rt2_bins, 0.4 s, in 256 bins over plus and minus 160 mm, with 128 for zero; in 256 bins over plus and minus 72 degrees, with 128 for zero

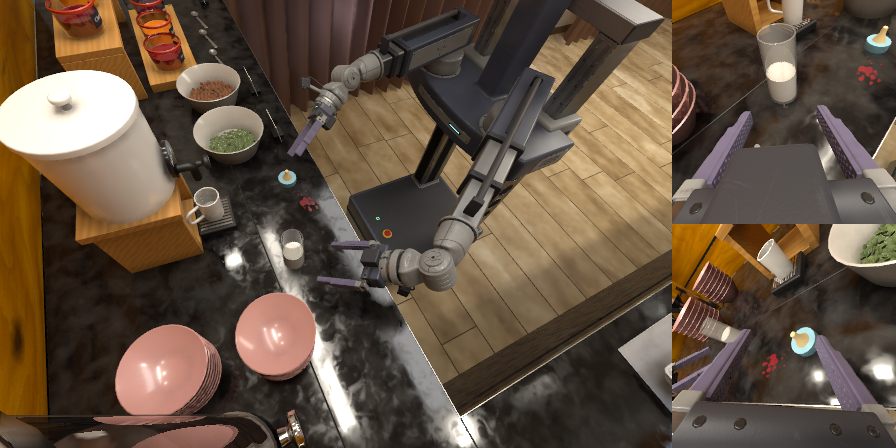R 664 30 84, 79 43 -44, -2 -70 -72, 80. L 709 347 60, 60 -59 -54, -71 -71 0, 80. Camera 868 594 715, -28 -43 -86, -90 43 8

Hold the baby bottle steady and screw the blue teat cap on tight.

0 128 128 128 128 128 128 0 159 97 127 128 128 128 0
